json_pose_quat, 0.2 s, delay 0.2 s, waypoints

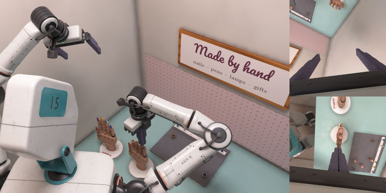R 326 -219 1050, 0 0 -100, 80 -60 0, 1. L 495 15 1379, 56 -10 -82, -5 99 -15, 128. Base. Camera -338 -342 1930, 73 11 -68, 9 -99 -6
{"right": {"position": [0.326, -0.219, 1.050], "rotation": [0.001, 0.894, 0.448, 0.000], "gripper": 0.001}, "left": {"position": [0.495, 0.015, 1.379], "rotation": [0.292, -0.045, 0.953, -0.064], "gripper": 0.128}, "base": [0.000, 0.000, 0.000]}

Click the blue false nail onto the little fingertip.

{"right": {"position": [0.327, -0.220, 1.037], "rotation": [0.001, 0.892, 0.453, 0.000], "gripper": 0.000}, "left": {"position": [0.496, 0.015, 1.379]}}
